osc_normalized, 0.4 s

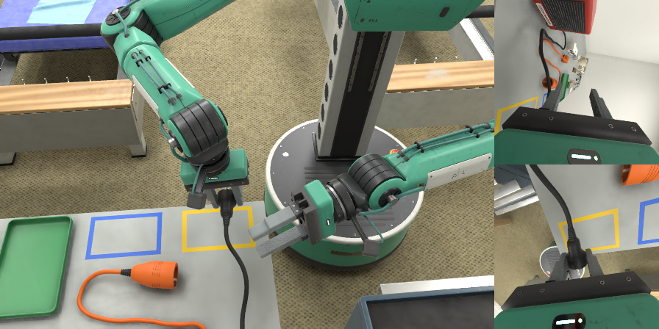R 534 -401 83, -3 18 -98, 0 -98 -18, 36. L 666 -342 161, 39 -89 -22, 6 -21 98, 54. Camera 1024 -370 802, -62 1 -78, 1 100 0

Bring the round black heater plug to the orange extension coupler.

[0.053, -0.017, 0.237, 0.443, 0.033, 0.048, 0.53, -0.093, -0.025, -0.011, -0.206, -0.052, -0.063, 0.02]
